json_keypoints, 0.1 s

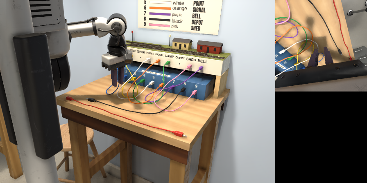R 625 89 87, 11 10 -99, -96 25 -8, 20. Base. Camera -59 -447 407, 77 50 -38, 55 -84 1
{"arm": {"points": [611.5, 77.0, 206.0, 644.2, 84.0, 89.1, 605.8, 94.0, 85.7]}, "base": [0.0, 0.0, 0.000]}

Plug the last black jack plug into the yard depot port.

{"arm": {"points": [599.7, 107.6, 203.3, 628.3, 115.5, 85.3, 588.7, 118.9, 82.7]}}
